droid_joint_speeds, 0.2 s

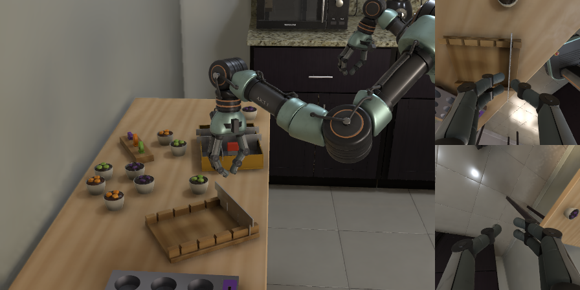R joints 21 24 107 34 -110 -50, 535 -310 159, 26 14 -96, 45 86 24, 19, tips 0 -19 146, 12 18 147, -12 17 147. L joints 13 53 96 47 -111 67, 435 521 139, -8 12 -99, -44 -90 -7, 10, tips 0 14 145, 12 -13 147, -12 -13 146. Torso joints 793. Base. Camera -289 1441 756, 57 -70 -43, -78 -63 -2

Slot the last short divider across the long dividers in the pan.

[0.00, 0.00, 0.00, 0.00, 0.00, 0.00, 0.84, 0.000, 0.000, 0.000, 0.000, 0.000, 0.000, 0.000, 0.000, 0.000, -0.02, 0.01, 0.02, 0.02, 0.01, 0.02, 0.92, 0.000, 0.000, 0.000, 0.000, 0.000, 0.000, 0.000, 0.000, 0.000, 0.000, 0.000, 0.000, 0.00]
